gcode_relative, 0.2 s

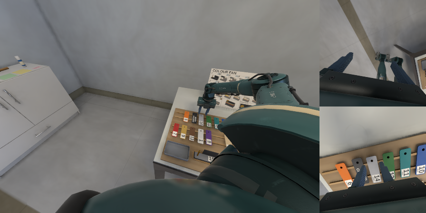R 380 -625 61, -1 -1 -100, -79 -62 1, 39. L 405 340 400, 0 0 -100, 0 -100 0, 110. Base. Head -35 41. Camera 98 -47 612, 62 -43 -66, -57 -82 0

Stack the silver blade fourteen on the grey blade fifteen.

T1 G91 G1 X2.5 Y-2.5 Z-9.9
